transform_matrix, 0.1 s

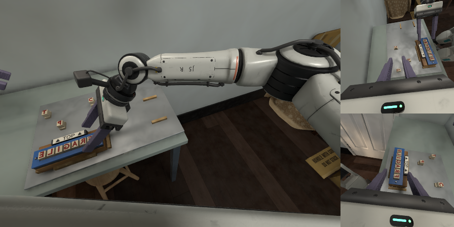R 319 256 81, -30 64 -71, 91 42 0, 74. L 420 487 194, 29 -60 -74, -90 -43 0, 34. Base. Camera 144 4 446, 59 3 -80, 5 -100 0
right matrix: -0.301 0.906 -0.298 0.319 0.639 0.424 0.642 0.256 0.708 0.003 -0.706 0.081; gripper: 0.074
left matrix: 0.316 -0.904 0.288 0.420 -0.672 -0.428 -0.605 0.487 0.670 -0.002 -0.743 0.194; gripper: 0.034
base: 0.000 0.000 0.000

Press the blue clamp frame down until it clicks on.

right matrix: -0.302 0.905 -0.299 0.318 0.640 0.425 0.640 0.241 0.706 0.002 -0.708 0.120; gripper: 0.082
left matrix: 0.316 -0.904 0.288 0.420 -0.672 -0.428 -0.605 0.487 0.670 -0.003 -0.743 0.194
